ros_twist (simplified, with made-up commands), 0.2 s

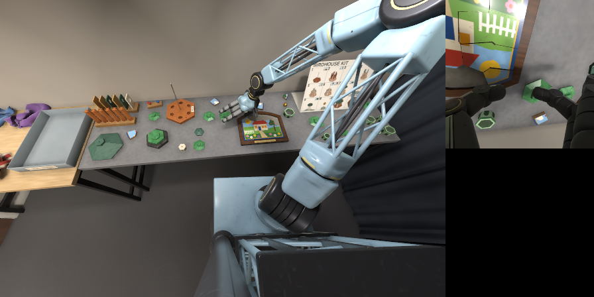R 599 72 76, 8 25 -97, -23 95 22, 44, tips 0 -36 160, 30 119 162, 0 32 163, -30 123 159. Base. Head -2 63. Camera 3 200 804, 45 -1 -89, -3 -100 0

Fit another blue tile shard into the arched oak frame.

twist: {linear: {x: -0.084, y: 0.263, z: 0.037}, angular: {x: 0.00, y: 0.00, z: 0.00}}
gripper: {position: 0.023}
thumb: {thumb_x: 0.000, thumb_y: 0.033, thumb_z: -0.008}
index: {index_x: 0.000, index_y: -0.035, index_z: 0.030}
middle: {middle_x: 0.000, middle_y: -0.047, middle_z: -0.019}
ring: {ring_x: 0.000, ring_y: -0.028, ring_z: 0.018}
cmd_vel: {linear: {x: 0.000, y: 0.000}, angular: {z: 0.00}}
head: {pan: 0.00, tilt: 0.00}
